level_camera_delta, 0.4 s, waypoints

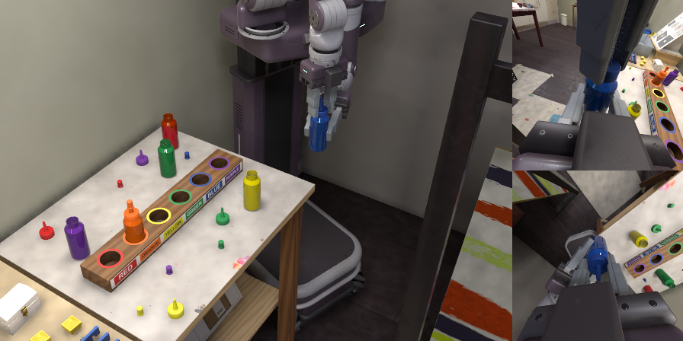R 146 721 1151, 0 100 0, -87 0 -49, 33. L 146 785 1151, -33 26 -91, -94 0 34, 42. Base. Camera 997, 0 62 79, 100 0 0

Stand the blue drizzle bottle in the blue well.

R500500500500517500467 L500500500500500500490 B500500500
